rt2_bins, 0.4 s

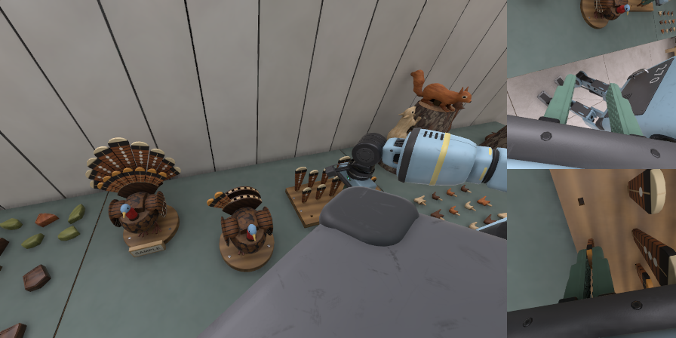R 270 -557 73, 0 0 -100, 91 -42 0, 5. L 329 257 410, 0 -70 -71, -72 -49 48, 37. Base. Head -40 42. Camera 146 -54 582, 57 -48 -66, -64 -77 0

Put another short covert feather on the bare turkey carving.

0 128 128 135 128 128 128 255 128 128 128 128 128 128 168 128 128 128 128 128
